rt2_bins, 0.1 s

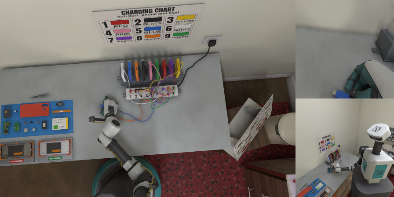R 478 -361 817, 42 24 -87, 55 -84 3, 9, tips 18 30 106, 18 64 107, 7 44 74, -10 41 66, -21 39 59. Base. Camera 166 -430 2091, 13 -11 -99, -70 -71 -1

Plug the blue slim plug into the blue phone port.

0 128 128 127 128 128 128 230 128 128 128 128 128 128 128 128 128 128 128 128 128 128 128 128 128 128
